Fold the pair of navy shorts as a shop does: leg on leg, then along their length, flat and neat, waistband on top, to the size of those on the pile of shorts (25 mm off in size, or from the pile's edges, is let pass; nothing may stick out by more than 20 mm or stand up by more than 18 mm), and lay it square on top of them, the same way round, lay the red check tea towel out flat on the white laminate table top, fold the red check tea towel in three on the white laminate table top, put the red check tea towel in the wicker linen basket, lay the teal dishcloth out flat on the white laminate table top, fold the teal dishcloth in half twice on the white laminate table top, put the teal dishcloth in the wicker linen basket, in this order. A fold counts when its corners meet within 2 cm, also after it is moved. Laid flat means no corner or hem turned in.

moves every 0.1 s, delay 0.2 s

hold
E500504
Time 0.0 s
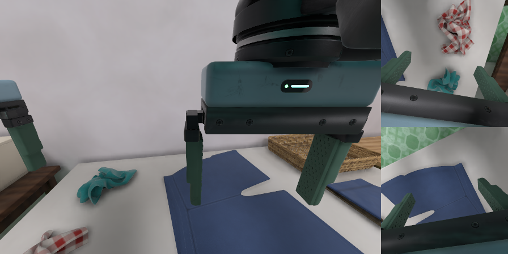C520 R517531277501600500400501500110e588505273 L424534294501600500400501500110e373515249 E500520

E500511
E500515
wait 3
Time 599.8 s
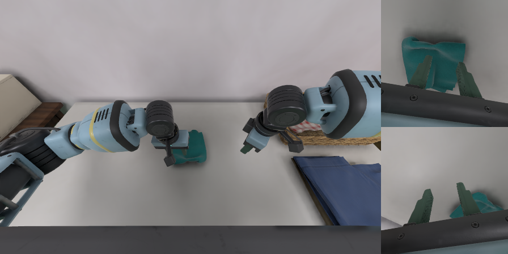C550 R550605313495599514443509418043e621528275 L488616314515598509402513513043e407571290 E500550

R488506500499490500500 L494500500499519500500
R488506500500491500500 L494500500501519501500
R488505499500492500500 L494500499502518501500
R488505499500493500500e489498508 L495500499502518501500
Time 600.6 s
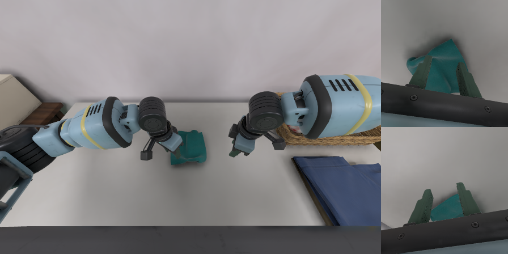C550 R540609313492599512464508407043e613530282 L483616313515599503421510561043e402568289 E500550

R489506499500493501500 L494502499503518502500
R489505499500493500500 L495501500503518502500
R489505499500493500500 L495500500504518501500
R488505499500493501500 L495501499504518501500
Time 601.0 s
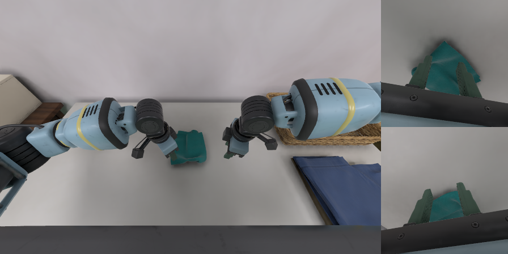C550 R535612313490599511475508403043e610531285 L481616313514599505443504582043e400567289 E500550

R488504499500493501500 L495501499504518501500
R489505500500493500500 L495501500503518502500
R489505499500492500500 L495500500503518502500
R489505499500492501500 L495500499504518501500e494494499
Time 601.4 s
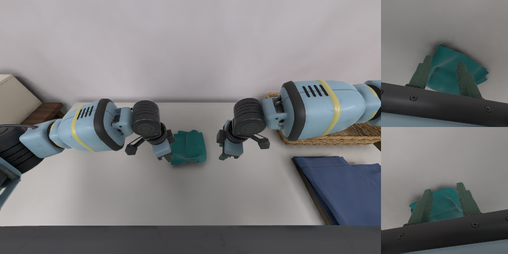C550 R529614312488599510486508401043e606533288 L479617313514599507468498595043e398566288 E500550

R489505499501493501500 L495501499504518501500e494494499
R491504499501495500500 L496501500503514501500
R494502500500496500500 L498500500502510501500
hold
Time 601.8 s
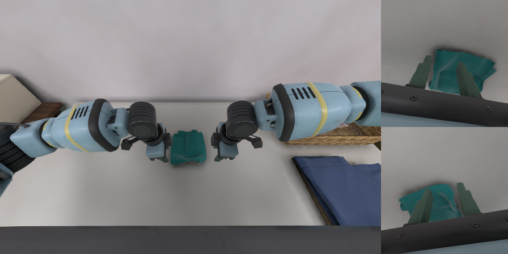C550 R525616312486599509497509400043e603534290 L477617312514599508494492600043e395563287 E500550

R499501500 L500500500500502500500
hold
hold
R501500503502497500492
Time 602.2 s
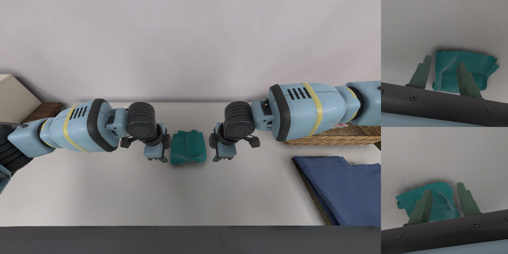C550 R524617312486599509499509400043e601535291 L476617312514599509501491600043e395563287 E500550

R503500506503492500500e501497499
R504501510505488500500e503497498
R505502513507485501500e505499497
R505502515507483501500e508501496
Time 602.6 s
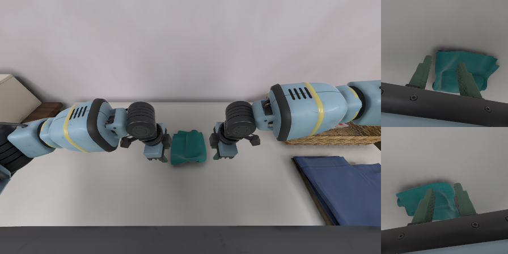C550 R524617314485598511507512401035e602534290 L476617312514599508501491600043e395563287 E500550

R506502515507483501500e507502496
R505501514507483501500
R505501513507483500500
R505501514507483500500
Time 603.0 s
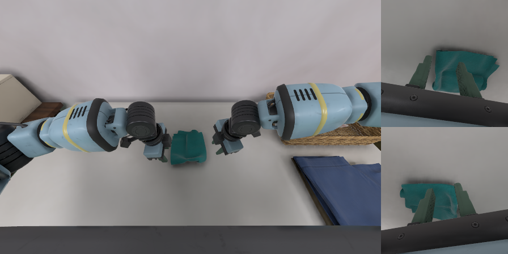C550 R527618320480597517531522408035e604535289 L476616312514599509501491600043e395563287 E500550

R505501514507483501500
R504502513507483501500
R504502512507484501500
R504502512507484501500
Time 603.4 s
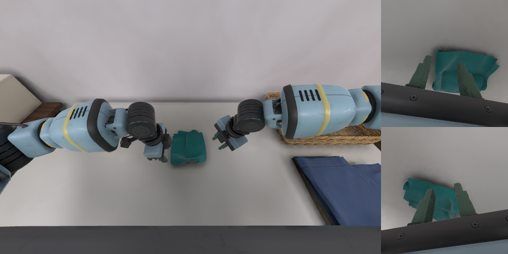C550 R528618325475595521550531419035e607536287 L476617312514599508501491600043e395563287 E500550

R503502512507483501500
R502503512507483502500e503502498
R502504513506483503500
R502505514504483505500
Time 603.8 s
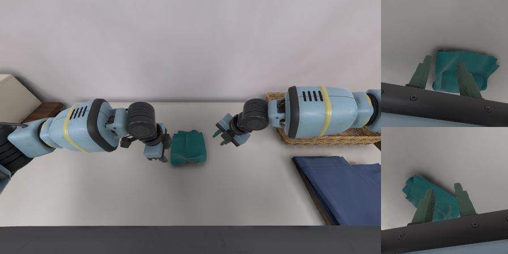C550 R530619330468592523568539438035e610537285 L476617312514599508501491600043e395563287 E500550

R501506515503483507500
R500507515503483508500
R499508514503483508500
R499508513502483508500
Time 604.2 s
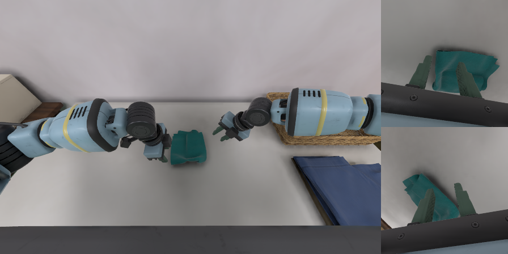C550 R531622337454587519578550462035e612541284 L476617312514599508501491600043e395563287 E500550

R499508513502483508500
R498507513503483508500
R499507512503484508500e489522503
R499506509503487506500
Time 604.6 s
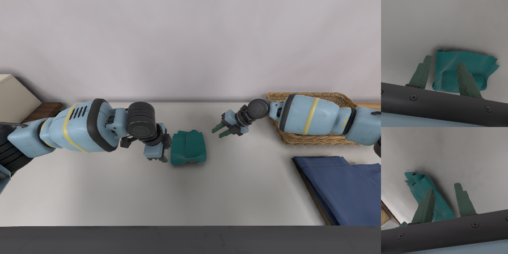C550 R530625343441580509578560483035e611553284 L476617312514599508501491600043e395563287 E500550

R499504506502490505500
R499502503
hold
hold
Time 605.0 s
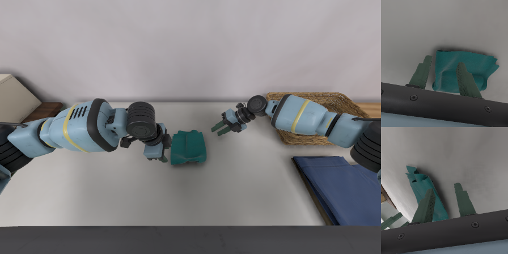C550 R530627347433574500574567499035e606561285 L476617312514599508501491600043e395563287 E500550

hold
R504497498500503498500 L502502504500500501520
R509494496500507496500 L506504509499500502500
R516490494499511493500 L510505514498500503500
R520488492498513492500 L512506518498500503500
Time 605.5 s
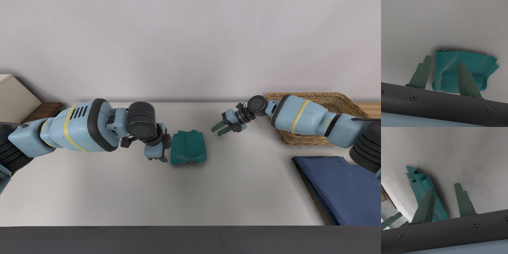C550 R531627346434575501575566498035e607560285 L477617313514599508501491600047e396563287 E500550

R521485490499514491500e520470490 L512506520498499504500
R521485488498515491500e518468489 L512507519498499504500
R520485488497515492500e515472489 L511506517499500503500
R518488487495515494500e512478490 L509505514499500503500
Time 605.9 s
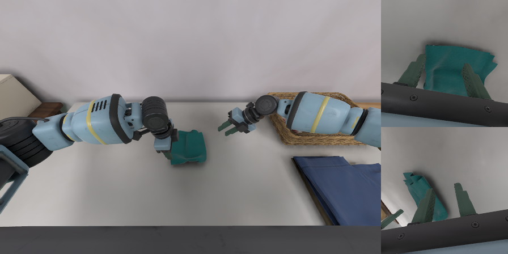C550 R538622343444582512580557483035e615550281 L481619320509599505501495600063e404563292 E500550

R515491486492514496500 L507505512499500502500
R513490486491514497500 L507505511499500502500
R511491485490514498500 L506505510
R512491484489514498500 L506505510499500501500
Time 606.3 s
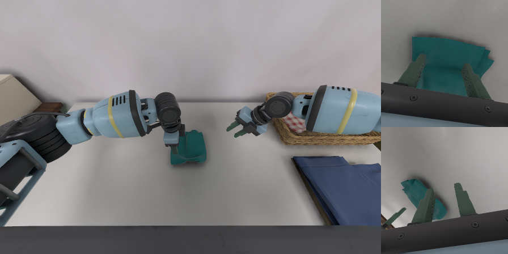C550 R546616337455588516579548461035e621541277 L485622327505600503501497600063e413563295 E500550

R512491484490514498500 L506505509499500501500
R511490484490514499500 L505505508499500502500
R511492484490514499500 L504505507
R509493485490514498500e505489493 L503504507500500501500
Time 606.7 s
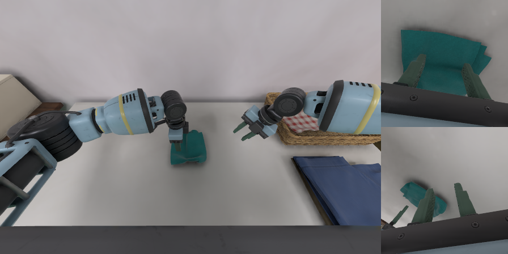C550 R551612330461591512569538439035e624537273 L488624331503600501501499600063e418564296 E500550

R507494486494515498500 L503505505500500501500
R506494487499516499500 L502505504
R506496487502516499500 L502506502
R505496488504516498500 L502505502500500500500
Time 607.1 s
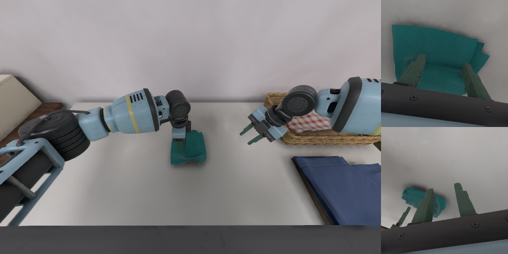C550 R555609324465593509554528421035e627533269 L490627334500600500501500600063e423564297 E500550

R504497488505516498500 L501506501
R502497488506517499500 L500507501
R502498488505517499500 L500507500
R503498489505517498500e503498494 L500506500
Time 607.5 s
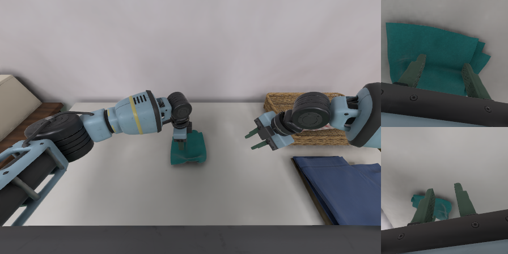C550 R557607319470593521535531412035e632532263 L490629335500600500501500600063e424566297 E500550

R503498489505517498500 L499506500
R502498489505516499500 L499506500
R502498491504513499500 L500504501
R502499494503510499500 L501503500
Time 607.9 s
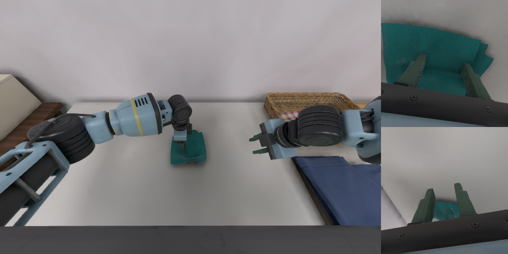C550 R558606313480591535513538408035e633531260 L490632335500600500501500600063e424567296 E500550

L500502500
R500500499
R500500500500500500500
hold
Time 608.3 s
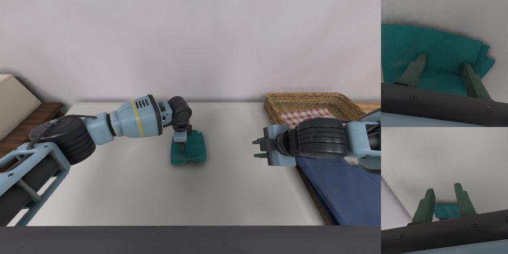C550 R559606310487590542500542409035e634532260 L490633335500600500501500600063e425568296 E500550

R500500500
L500501500
L500503500
L500504500
L500504500
L500503500
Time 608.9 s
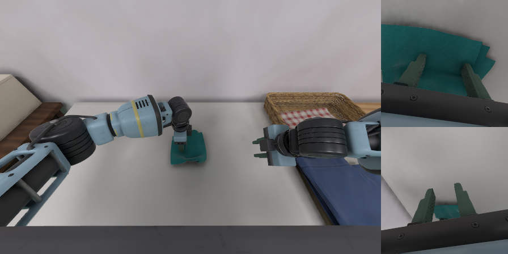C550 R559605310487590542500542409035e634532259 L490634335500600500501500600063e425568296 E500550

hold
hold
L500501498500497500500
L501501495500492500500
L501501492500488500500e498500500
